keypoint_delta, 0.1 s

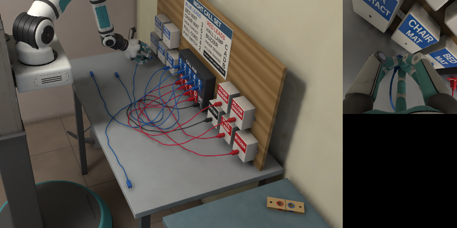R -66 1130 1978, 74 57 36, 26 25 -93, 5, tips 0 -9 141, 6 -2 140, 5 8 141, -4 13 143, -11 -10 143. Base. Camera 1201, 3 60 80, 100 -5 0

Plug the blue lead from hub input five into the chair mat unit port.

R512506512506496499507501479t500517486i475508477m483476475r514471473l530519472 B500500500
